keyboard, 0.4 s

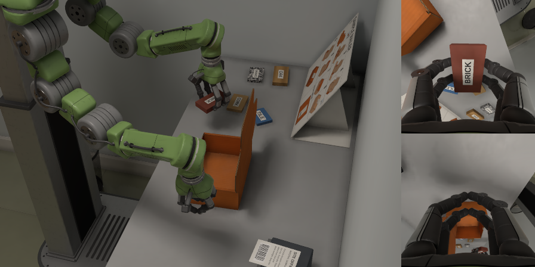R -52 1119 1025, 6 97 25, -97 0 23, 0, tips 18 -6 145, 18 7 146, -18 7 146, -18 -6 146. L -9 1133 1500, 0 100 1, -63 -1 77, 51, tips 18 33 146, 18 -34 146, -18 -34 146, -18 33 146. Base. Camera 1253, -3 65 76, 100 4 0

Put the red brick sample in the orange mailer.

L> d2 s90 e16 x15
